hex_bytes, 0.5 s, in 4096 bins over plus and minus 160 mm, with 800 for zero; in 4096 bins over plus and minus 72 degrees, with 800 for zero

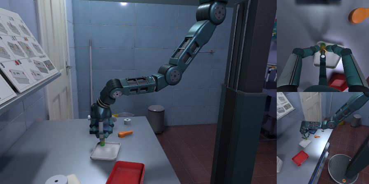R -160 407 803, 0 100 0, 92 0 -39, 21, tips 0 -19 152, 16 9 152, -17 10 152. Base. Camera 458, 0 24 97, 100 -1 0

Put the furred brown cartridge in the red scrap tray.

7FF7FF7DA800800800C1F8007A48018548368047B68307FD800800800
